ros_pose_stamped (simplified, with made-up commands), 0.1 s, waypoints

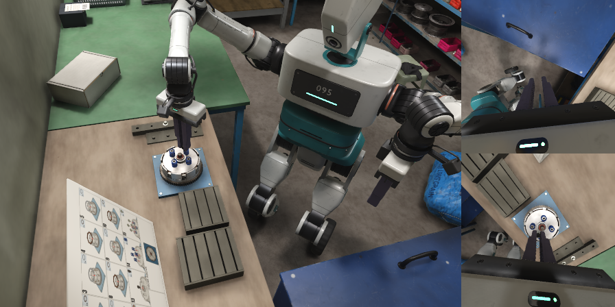R 473 -281 134, 0 0 -100, 4 -100 0, 9. L 400 249 206, 0 0 -100, 99 -17 0, 20. Base. Camera 989 171 855, -58 -33 -74, -54 84 5
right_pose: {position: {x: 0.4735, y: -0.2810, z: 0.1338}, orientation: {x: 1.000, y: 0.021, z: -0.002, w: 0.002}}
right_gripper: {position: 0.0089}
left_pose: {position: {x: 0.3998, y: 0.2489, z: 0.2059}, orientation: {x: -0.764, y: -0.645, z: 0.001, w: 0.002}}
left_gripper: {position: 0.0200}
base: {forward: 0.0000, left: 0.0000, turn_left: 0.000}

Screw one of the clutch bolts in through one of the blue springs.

right_pose: {position: {x: 0.4797, y: -0.2680, z: 0.1323}, orientation: {x: 1.000, y: 0.004, z: 0.000, w: -0.001}}
right_gripper: {position: 0.0000}
left_pose: {position: {x: 0.3994, y: 0.2499, z: 0.2062}, orientation: {x: -0.761, y: -0.649, z: 0.007, w: 0.000}}
base: {forward: 0.0005, left: 0.0000, turn_left: 0.000}
